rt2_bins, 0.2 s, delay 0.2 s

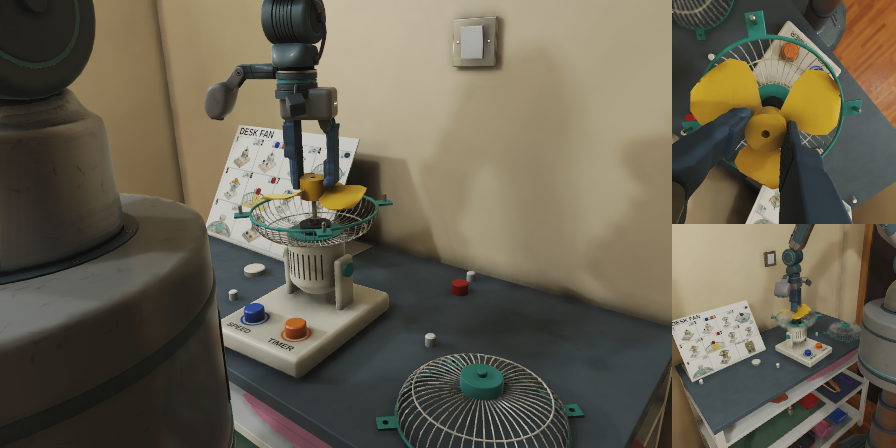R 447 251 252, -1 1 -100, -63 78 2, 40. Base. Camera 12 -460 464, 54 77 -33, 81 -59 -4

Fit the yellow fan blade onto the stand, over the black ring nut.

0 128 128 125 129 129 128 170 128 128 128
